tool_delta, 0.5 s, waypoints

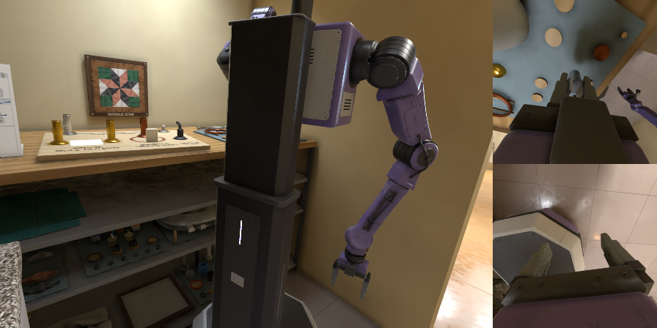R 422 661 789, 0 100 0, 81 0 -58, 94. L 179 138 1382, 1 100 1, 80 0 -60, 29. Base. Camera 1082, 2 27 96, 100 -7 0

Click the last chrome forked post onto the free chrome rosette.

R500500500 L335350490500499504471
